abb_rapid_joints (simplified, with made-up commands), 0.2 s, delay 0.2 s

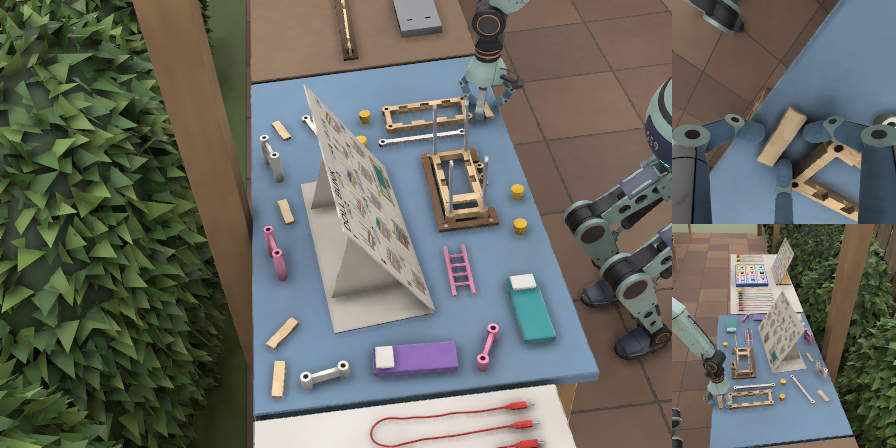R joints 25 24 112 8 33 -28, 394 -193 6, 2 -2 -100, 100 -4 2, 44, tips 0 -30 132, 26 15 133, -26 15 134. Torso joints 150. Base. Camera 1020 1176 1164, -12 -69 -71, -96 26 -10
MoveAbsJ [24.6,24.1,111.6,7.8,32.9,-28.0], v10, fine, tool0;
g_MoveTo 43.7;
Set_thumb [0.0,-29.8,132.4];
Set_index [25.6,15.1,132.8];
Set_middle [-26.0,14.9,133.8];
Set_torso [149.8];
Set_base [0.0,0.0,0.0];

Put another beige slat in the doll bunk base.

MoveAbsJ [24.8,24.7,111.0,8.4,33.7,-28.8], v20, fine, tool0;
g_MoveTo 32.1;
Set_thumb [0.0,-23.8,132.4];
Set_index [21.6,12.1,132.8];
Set_middle [-20.0,11.9,132.8];
